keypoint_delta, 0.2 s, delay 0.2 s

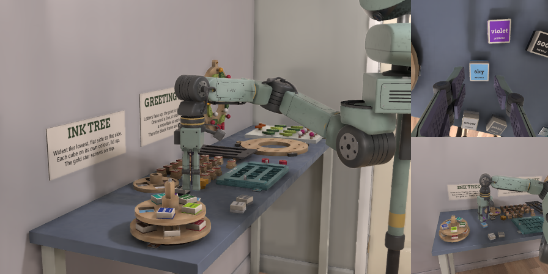R -34 378 1317, 0 100 0, 13 0 99, 42. Camera 450, 0 19 98, 100 0 0

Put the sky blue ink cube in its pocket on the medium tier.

R498533499500500501500500501
